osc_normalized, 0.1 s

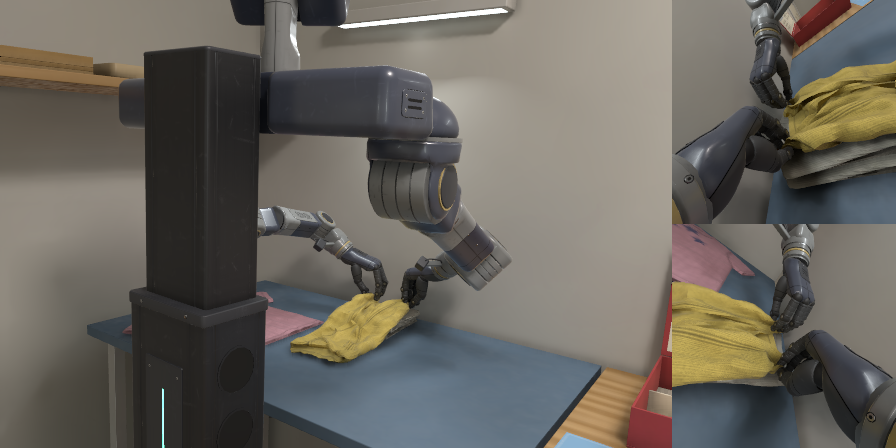R 644 104 58, 8 23 -97, 31 92 24, 0, tips 15 48 120, 20 60 126, 4 53 123, -12 55 122, -28 57 109. L 637 223 58, 9 -23 -97, -34 91 -24, 2, tips 16 -42 123, 22 -59 126, 4 -59 126, -12 -55 121, -28 -57 109. Base. Camera -599 -613 484, 78 61 -16, 62 -78 4

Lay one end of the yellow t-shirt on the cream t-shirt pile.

[0.000, 0.000, 0.000, 0.000, 0.000, 0.000, 0.70, 0.000, -0.021, 0.001, 0.000, 0.000, 0.000, 0.000, 0.000, 0.000, 0.000, 0.006, 0.000, -0.003, 0.011, 0.000, 0.000, 0.000, 0.000, 0.000, 0.000, 0.000, 0.72, -0.004, 0.013, 0.004, 0.000, 0.000, 0.000, 0.000, 0.000, 0.000, 0.000, -0.006, 0.000, 0.000, 0.000, 0.000, 0.000, 0.000, 0.000]
